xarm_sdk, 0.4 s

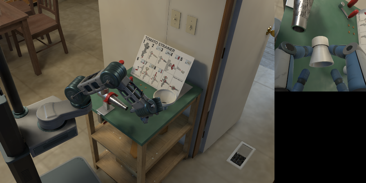R 515 -179 897, 18 66 -73, 94 -33 -7, 63, tips 0 -32 156, 35 0 160, 0 50 158, -50 0 158. Base. Camera -181 -1088 2031, 45 61 -66, 81 -59 0
arm.set_servo_cartesian([515.2, -179.2, 897.0, -174.8, -42.7, 67.4])
arm.set_gripper_position(335)
arm.move_thumb(0.0, -32.2, 156.4)
arm.move_index(34.9, 0.0, 159.7)
arm.move_middle(0.0, 50.1, 157.6)
arm.move_ring(-50.2, 0.0, 157.9)
base.move(0.0, 0.0, 0.0)

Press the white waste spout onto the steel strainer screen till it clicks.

arm.set_servo_cartesian([467.7, -199.5, 892.1, -160.8, -53.3, 55.6])
arm.set_gripper_position(258)
arm.move_thumb(0.0, -24.5, 153.8)
arm.move_index(20.9, 0.0, 155.2)
arm.move_middle(0.0, 50.0, 157.6)
base.move(0.1, 0.0, 0.0)
